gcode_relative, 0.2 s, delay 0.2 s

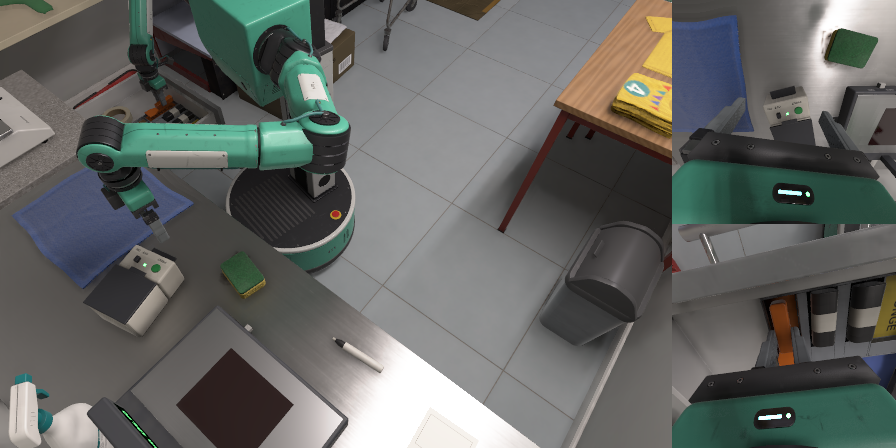R 258 -466 49, -1 0 -100, -19 98 0, 21. L 575 421 495, 0 0 -100, 0 100 0, 110. Base. Camera 609 1068 1229, -35 -44 -83, -77 64 -1

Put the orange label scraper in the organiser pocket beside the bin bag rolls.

T1 G91 G1 X0.3 Y1.2 Z-8.6 A0.0 B0.0 C0.0 S15.3
